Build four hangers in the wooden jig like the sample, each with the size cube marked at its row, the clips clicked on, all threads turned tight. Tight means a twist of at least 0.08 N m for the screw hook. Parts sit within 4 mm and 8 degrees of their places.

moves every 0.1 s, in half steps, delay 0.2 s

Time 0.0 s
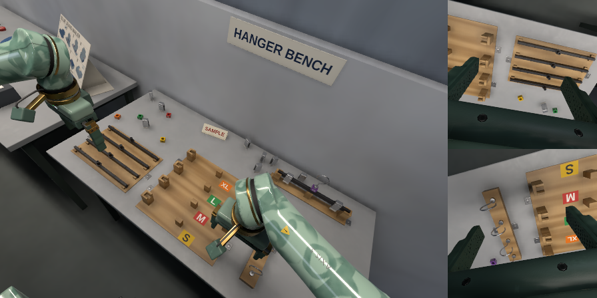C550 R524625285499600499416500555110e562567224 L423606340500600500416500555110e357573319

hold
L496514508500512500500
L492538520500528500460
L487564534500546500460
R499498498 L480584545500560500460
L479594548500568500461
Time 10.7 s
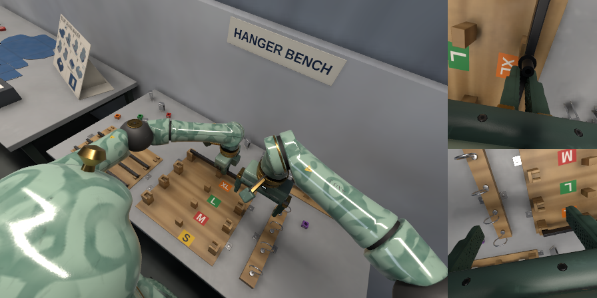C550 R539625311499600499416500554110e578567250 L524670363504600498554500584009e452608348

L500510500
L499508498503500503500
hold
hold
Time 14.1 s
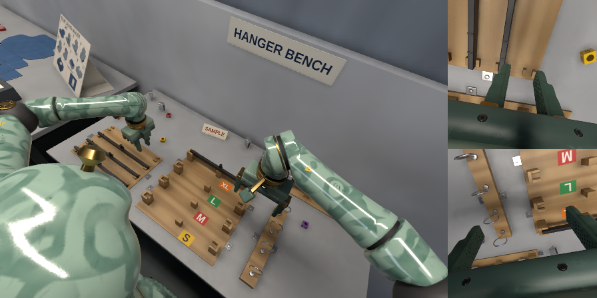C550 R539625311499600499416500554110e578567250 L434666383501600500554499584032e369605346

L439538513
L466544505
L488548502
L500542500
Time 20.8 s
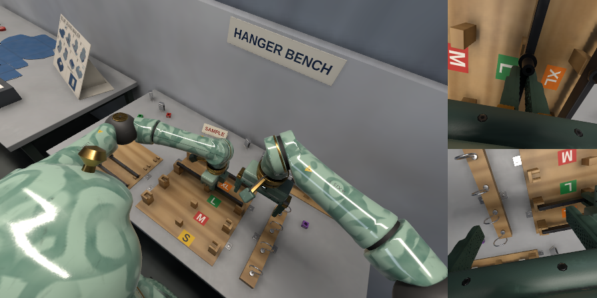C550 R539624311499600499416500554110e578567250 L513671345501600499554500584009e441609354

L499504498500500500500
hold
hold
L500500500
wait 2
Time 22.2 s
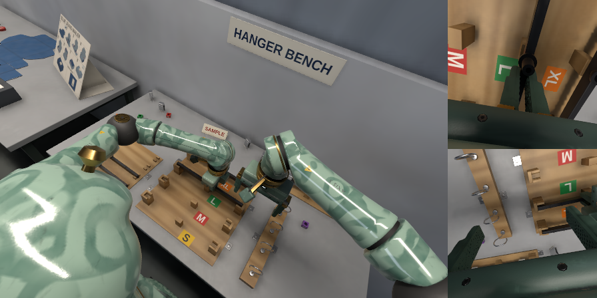C550 R539624311499600499416500554110e578567250 L513672345500600500554500584012e441609353

hold
hold
L500480500
L497458499
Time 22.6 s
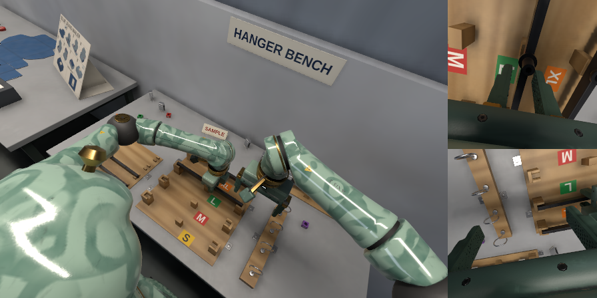C550 R539624311499600499416500554110e578567250 L513672345500600500554500584028e441609353

L482436502
L459426510500500500504
L425436522
L396456530
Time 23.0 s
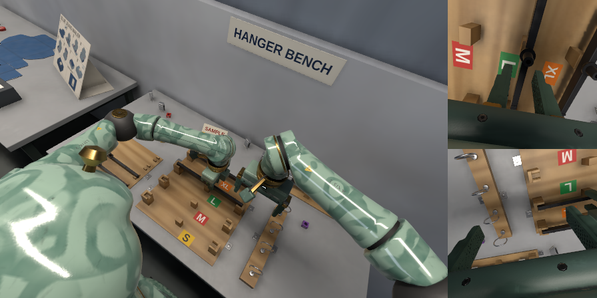C550 R539625311499600499416500554110e578567250 L511662346500600500554500584028e437601356

L381478535
L376494534
L374504535
L374512535
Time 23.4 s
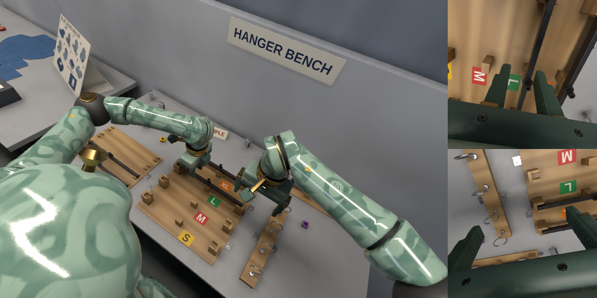C550 R539625311499600499416500554110e578567250 L489654352501600500554499584032e413597359

L376518534
L376522534
L376524534
L376528534
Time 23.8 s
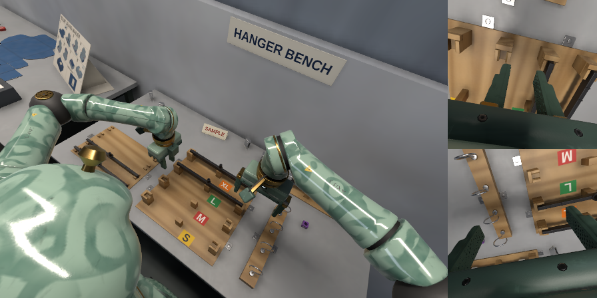C550 R539625311499600499416500554110e578567250 L462656360501600500554499584032e386600355

L378530533
L380534533
L382538532
L386540531
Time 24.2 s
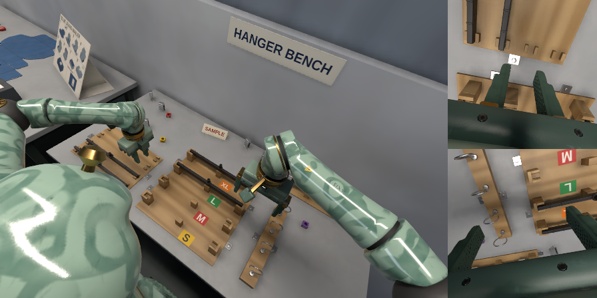C550 R539624311499600499416500554110e578567250 L436663368501600500554500584032e365602343

L404542527
L427542521
L457546511
L484550503
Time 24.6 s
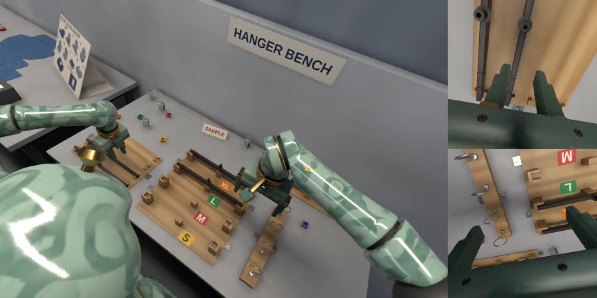C550 R539624311499600499416500554110e578567250 L414672374501600500554500584032e355602334

L498542501
L500530500
L499518498
hold
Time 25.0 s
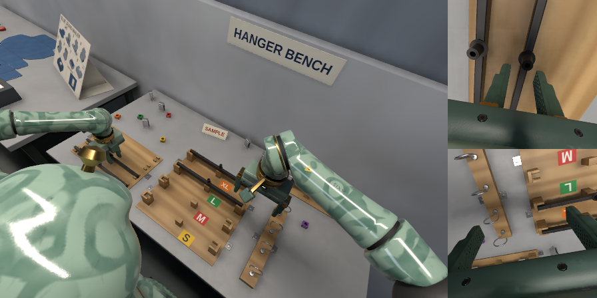C550 R539625311499600499416500554110e578567250 L410681375500600500554500584032e355603334

hold
hold
hold
L500498500500500500468
hold
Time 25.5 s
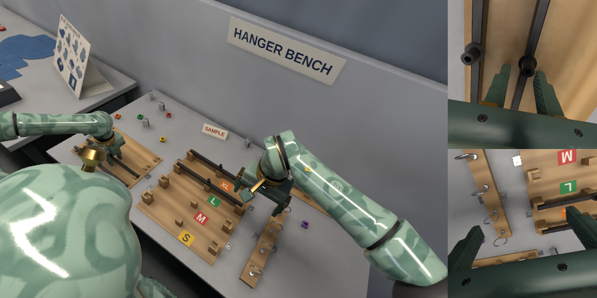C550 R539624311499600499416500554110e578567250 L410683375500600500554500584032e355604334

hold
hold
hold
L499480498
L501458497
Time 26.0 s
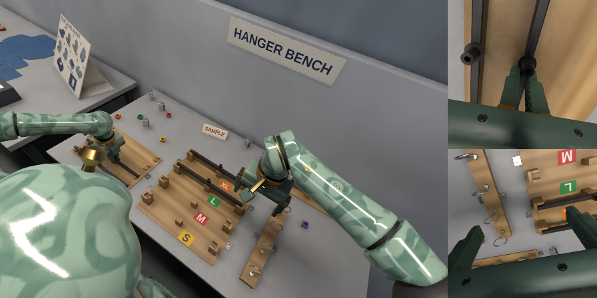C550 R539625311499600499416500554110e578567250 L410683375500600500554500584009e355604334

L519440489
L541430477
L569436466
L590452454
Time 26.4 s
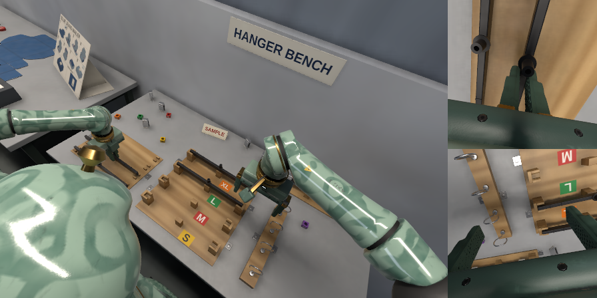C550 R539624311499600499416500554110e578567250 L413673373500600500554500584009e355602334

L604466445e556502551
L608472444e566498556
L608478444
L607484442
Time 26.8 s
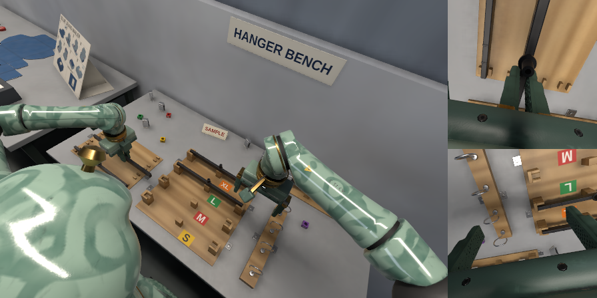C550 R539624311499600499416500554110e578567250 L433664363500600500554500584009e366602344

L609488441
L609492441
L609494443
L609496443
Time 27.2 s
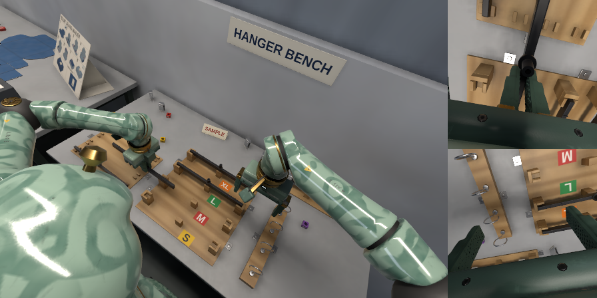C550 R539624311499600499416500554110e578567250 L456661351500600500554500584009e387602355

L609500443
L607502442
L604506445
L599510449
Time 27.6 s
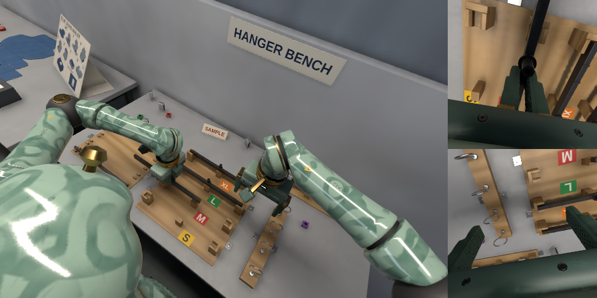C550 R539625311499600499416500554110e578567250 L480660339499600500554501584009e414601360

L581516457
L557520470
L531518485
L511510496
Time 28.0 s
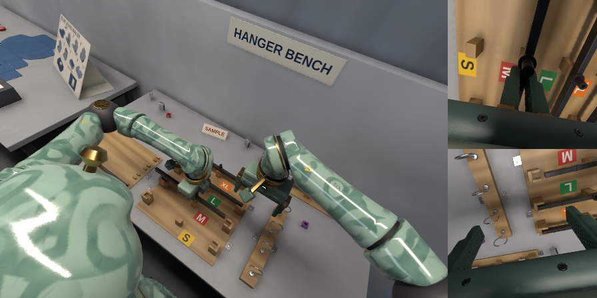C550 R539625311499600499416500554110e578567250 L499663329499600500554501584009e434603357

L502504499
hold
hold
hold
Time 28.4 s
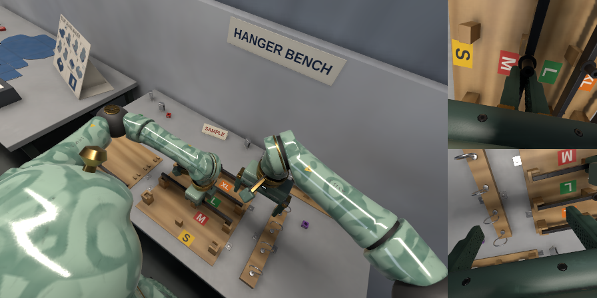C550 R539625311499600499416500554110e578567250 L501665327500600500554500584009e435604356

L500502500499500498500
L501506497497500497500
L499510498496500495500
L500510500
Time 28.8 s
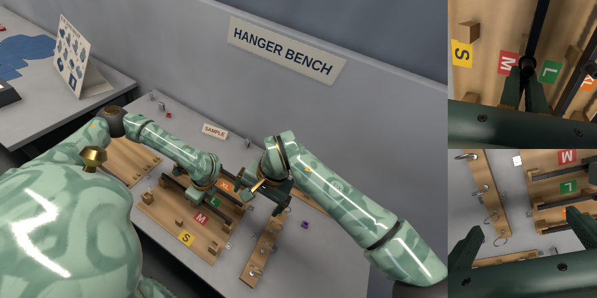C550 R539625311499600499416500554110e578567250 L502666327501600499554501584009e434605356

L500510500499500496500
L499510498
L496508501
L492506503
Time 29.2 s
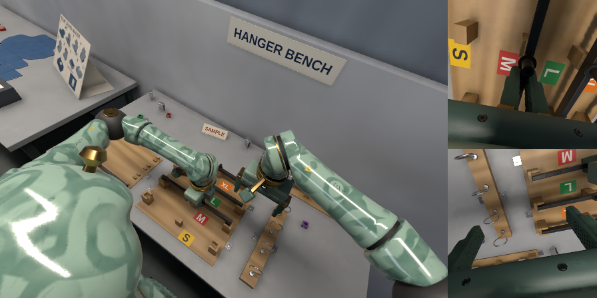C550 R539625311499600499416500554110e578567250 L502669327504600497554500584009e433608356

L494506502501500502500
L498508501501500504500
L500510500504500505500
L499510498504500505500
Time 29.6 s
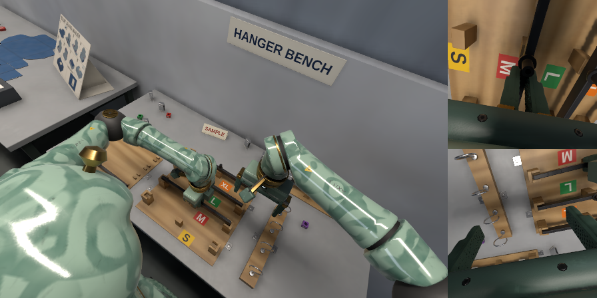C550 R539625311499600499416500554110e578567250 L501670328502600498554501584009e433609356

L501508497
hold
hold
hold
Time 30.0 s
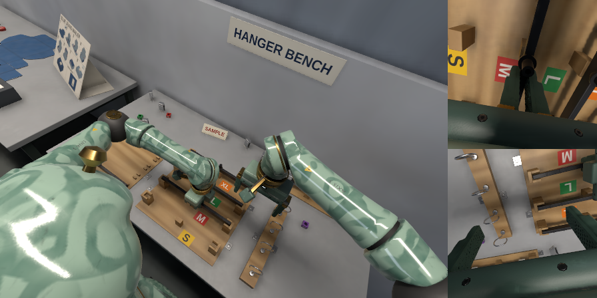C550 R539625311499600499416500554110e578567250 L501672328500600499554500584009e435609356

L500500500
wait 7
L500500500500500500519
hold
hold
L499498498
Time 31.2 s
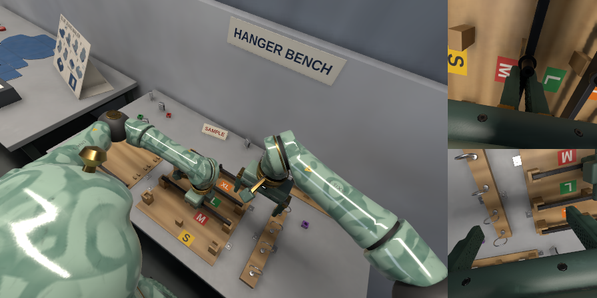C550 R539625311499600499416500554110e578567250 L501672328500600499554501584028e435609356

L499496498
L499480498
L497458499
L482436504
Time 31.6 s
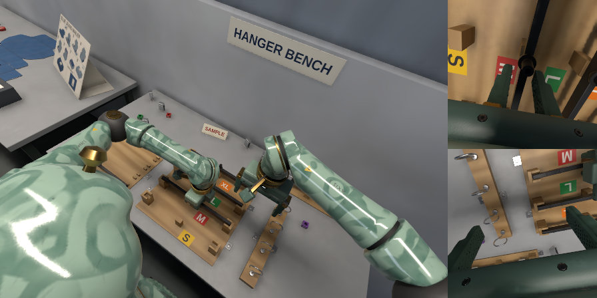C550 R539625311499600499416500554110e578567250 L501670328500600499554501584028e435608356

L462426511500500500504
L430438524
L402458536
L385478542
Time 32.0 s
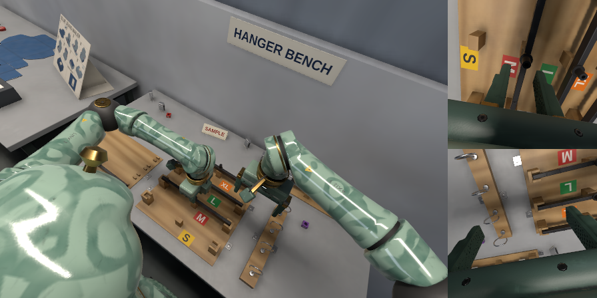C550 R539625311499600499416500554110e578567250 L493657330501600500554500584032e426598358

L382492543
L381504541
L379512542
L379518542
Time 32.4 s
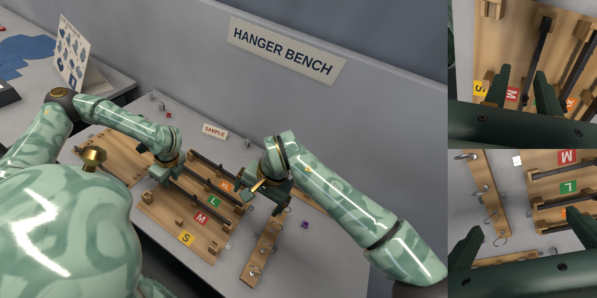C550 R539625311499600499416500554110e578567250 L469654340501600500554500584032e398597358

L381522541
L381526541
L381528541
L383530540
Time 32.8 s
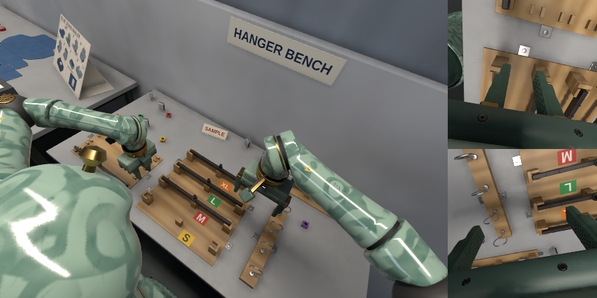C550 R539625311499600499416500554110e578567250 L443658349501600499554500584032e371600347

L383534542
L385538542
L390540538
L407542532
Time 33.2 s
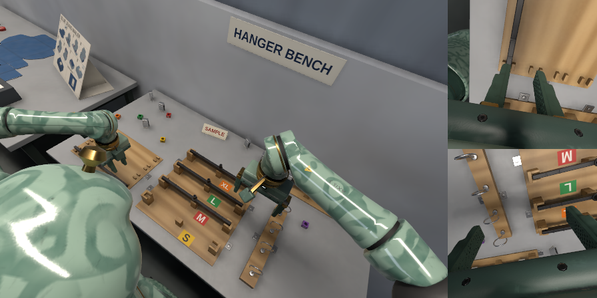C550 R539624311499600499416500554110e578567250 L419666358501600499554500584032e352600331

L428544525
L458546514
L485548505
L498542501
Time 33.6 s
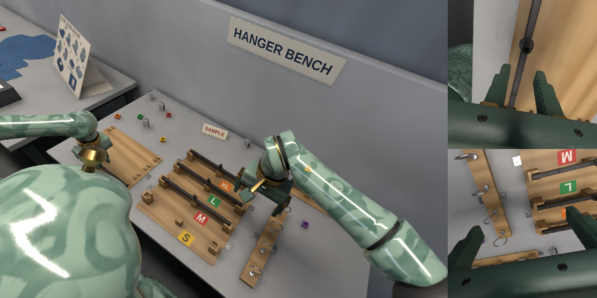C550 R539624311499600499416500554110e578567250 L403676363501600499554500584032e347599323

L501532497
L499518498
hold
hold
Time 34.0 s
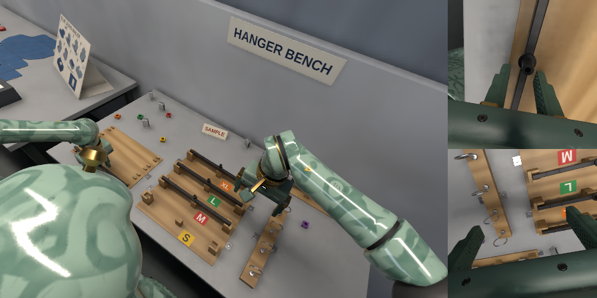C550 R539624311499600499416500554110e578567250 L403683363500600499554500584032e348600325

L502498499
hold
L502498499
L503498501
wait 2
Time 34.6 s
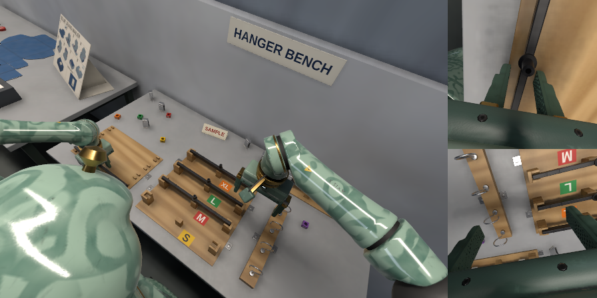C550 R539624311499600499416500554110e578567250 L403683363500600500554500584032e348600325

hold
L499500498500500500468
hold
hold
hold
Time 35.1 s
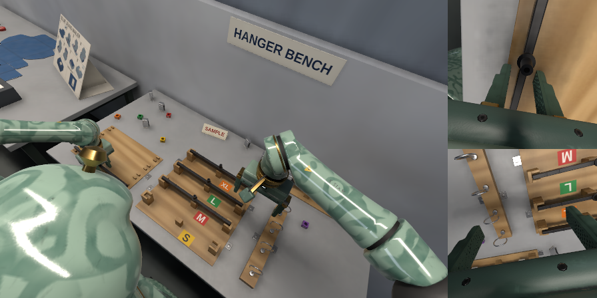C550 R539624311499600499416500554110e578567250 L403683363500600500554500584010e348600325

L500490500
L500468500
L509448495
L531434487
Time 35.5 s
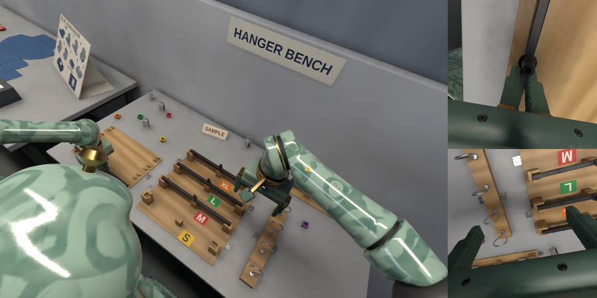C550 R539625311499600499416500554110e578567250 L403682363500600499554500584009e348600325

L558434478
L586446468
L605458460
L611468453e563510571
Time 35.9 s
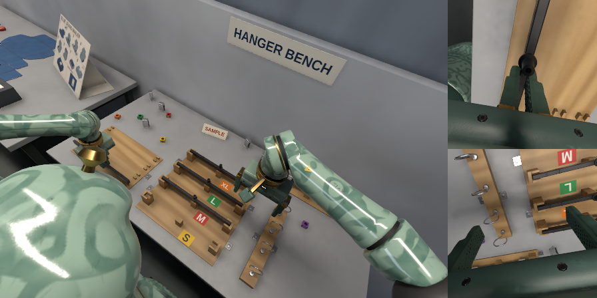C550 R539624311499600499416500554110e578567250 L412668360500600500554500584009e350600329

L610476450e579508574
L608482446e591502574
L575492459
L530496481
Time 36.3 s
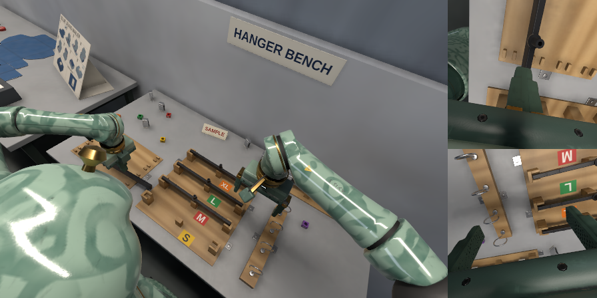C550 R539624311499600499416500554110e578567250 L436662350500600500554500584000e367602345

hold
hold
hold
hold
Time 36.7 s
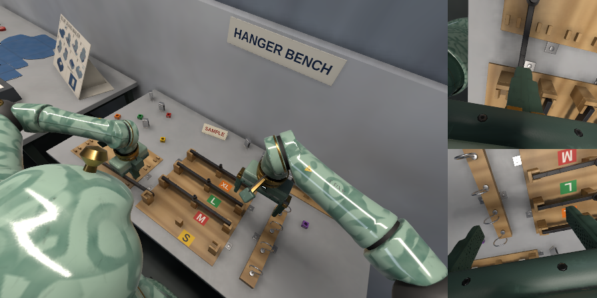C550 R539624311499600499416500554110e578567250 L442661346500600500554500584000e370602347

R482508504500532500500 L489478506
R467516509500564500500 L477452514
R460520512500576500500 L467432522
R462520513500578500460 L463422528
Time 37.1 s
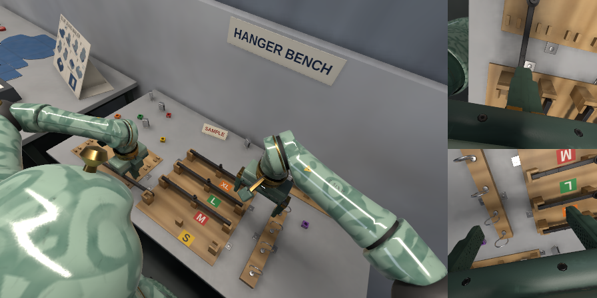C550 R537626311499600499426500567110e577569253 L441658347500600499554500584000e368600345

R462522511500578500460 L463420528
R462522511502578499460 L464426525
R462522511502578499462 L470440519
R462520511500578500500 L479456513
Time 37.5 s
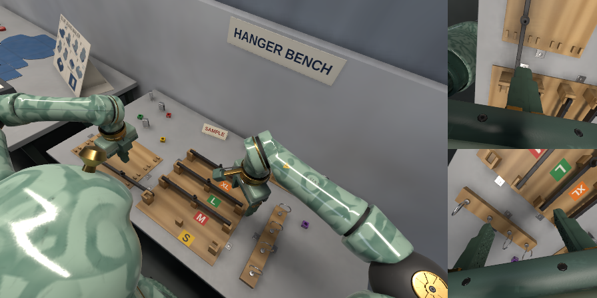C550 R528631314499600499475501597057e574572260 L433642353501600500554500584000e362595341

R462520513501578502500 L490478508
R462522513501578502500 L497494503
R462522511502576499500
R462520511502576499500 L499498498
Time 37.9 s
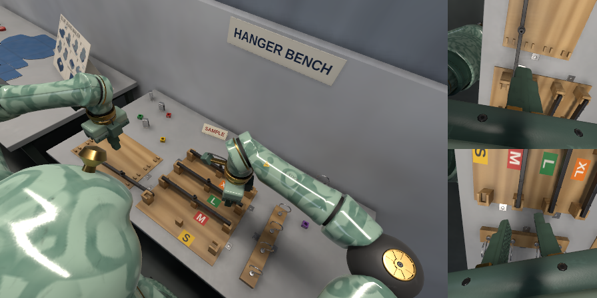C550 R520635317499600499533501594032e570577267 L430634356500600499554500584000e361594339

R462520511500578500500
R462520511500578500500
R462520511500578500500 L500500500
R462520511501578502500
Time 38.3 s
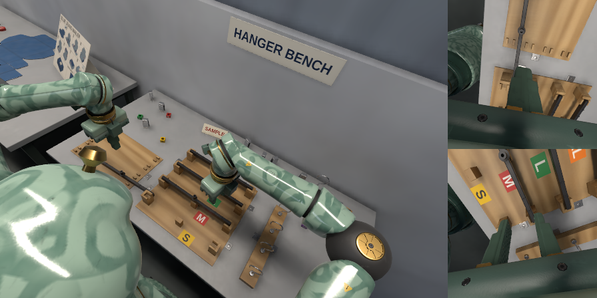C550 R512640320499600499579501561032e565581274 L429634355500600499554500584000e361594339

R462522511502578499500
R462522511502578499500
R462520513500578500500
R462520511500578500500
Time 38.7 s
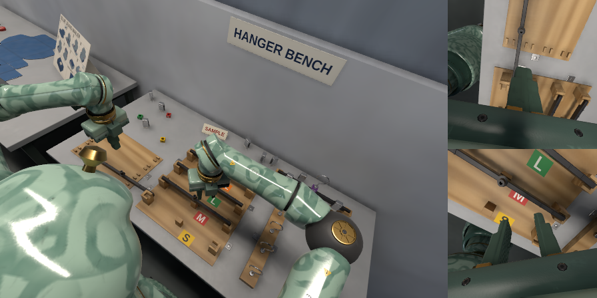C550 R504645323500600499600500507032e559587279 L430634356500600499554500584000e361594340

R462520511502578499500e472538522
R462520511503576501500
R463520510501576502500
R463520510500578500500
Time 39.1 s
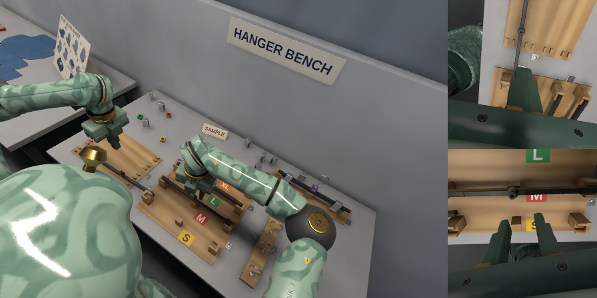C550 R495649325500600499587500451032e553595284 L429634356500600499554500584000e361594340

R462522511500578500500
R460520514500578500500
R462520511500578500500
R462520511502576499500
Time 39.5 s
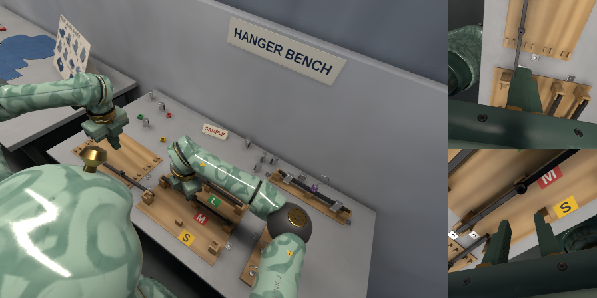C550 R487654328499600499546500411032e545601288 L429634356500600499554500584000e361594340

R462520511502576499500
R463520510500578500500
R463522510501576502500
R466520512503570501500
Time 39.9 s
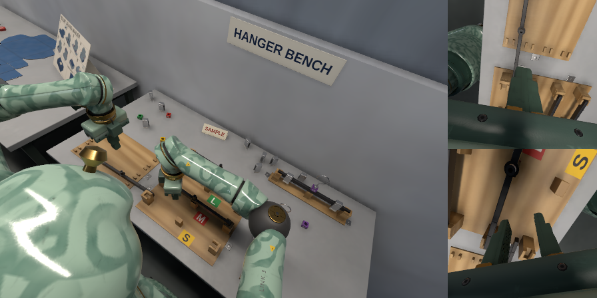C550 R479659331500600499489499401032e537608291 L429634356500600499554500584000e361594340

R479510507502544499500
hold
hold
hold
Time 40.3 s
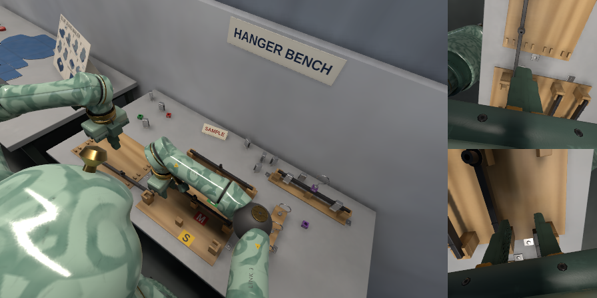C550 R473662333500600500450500413032e532611292 L429634356500600499554500584000e361594340

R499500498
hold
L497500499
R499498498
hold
